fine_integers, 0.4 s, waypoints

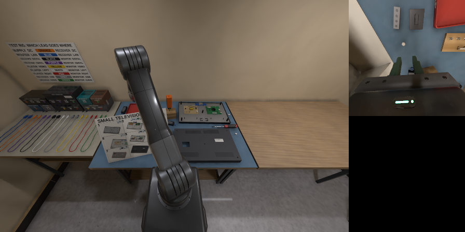R 572 201 104, 0 -1 -100, 100 -4 0, 29. Base. Head 0 45. Camera -86 2 757, 71 0 -71, 0 -100 0
57153,20067,10407,22686,21696,-78,2922,0,0,0,9,7852

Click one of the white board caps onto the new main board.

56138,22613,5562,22433,21992,40,2922,6,-3,-2,7,7852
